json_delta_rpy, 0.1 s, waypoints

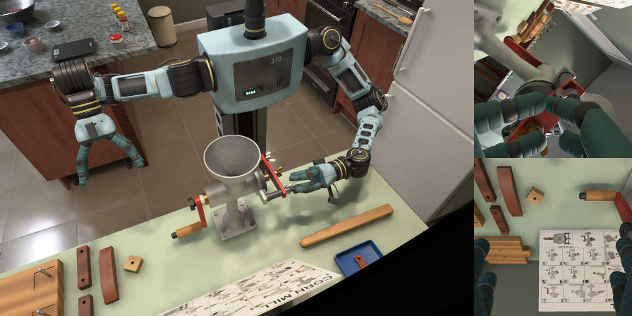R 299 -489 292, 50 0 -87, 0 100 0, 112, tips 19 -66 131, 19 66 131, -19 66 131, -19 -66 131. L 438 -72 157, -1 -100 0, 64 0 77, 0, tips 1 -1 132, 19 -13 106, -19 -13 106, -19 13 106. Base. Camera 835 -348 832, -62 21 -76, 37 93 -5

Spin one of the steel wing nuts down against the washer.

{"right": {"position": {"x": 1.0, "y": -0.5, "z": -0.4}, "rotation": {"roll": 0.3, "pitch": 0.2, "yaw": 0.0}, "thumb": {"thumb_x": 0.0, "thumb_y": 0.1, "thumb_z": 0.0}, "index": {"index_x": 0.0, "index_y": -0.2, "index_z": 0.1}, "middle": {"middle_x": 0.0, "middle_y": -0.1, "middle_z": 0.1}, "ring": {"ring_x": 0.0, "ring_y": 0.1, "ring_z": 0.0}}, "left": {"position": {"x": -0.9, "y": 11.1, "z": 0.0}, "rotation": {"roll": 0.2, "pitch": -0.7, "yaw": 0.1}, "thumb": {"thumb_x": -0.2, "thumb_y": -1.7, "thumb_z": -0.8}, "index": {"index_x": 0.0, "index_y": 0.1, "index_z": -0.2}, "middle": {"middle_x": 0.0, "middle_y": -0.1, "middle_z": 0.5}, "ring": {"ring_x": 0.0, "ring_y": 0.7, "ring_z": 0.8}}, "base": {"forward": -0.4, "left": 0.2, "turn_left": 0.0}}
